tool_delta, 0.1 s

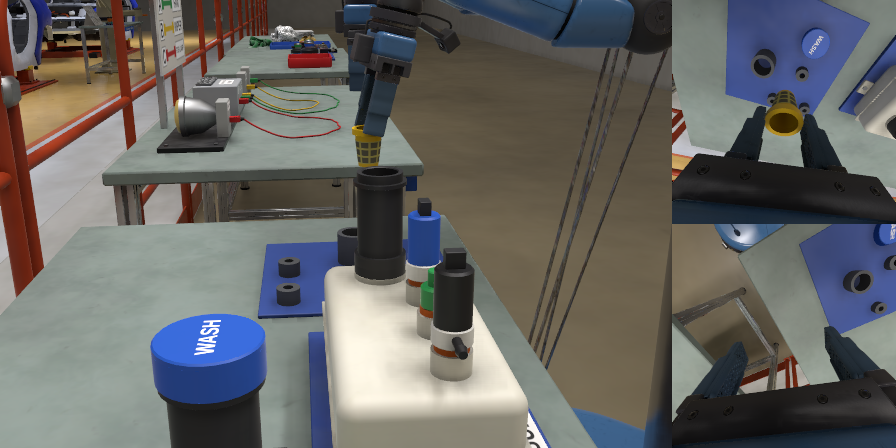R 46 146 1240, 0 100 0, -23 0 -97, 94. L 44 177 998, -24 97 -4, 18 1 -98, 44. Base. Camera 400, -1 31 95, 100 2 0

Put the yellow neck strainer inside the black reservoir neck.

R500500500 L502546478499500500490 B500500500
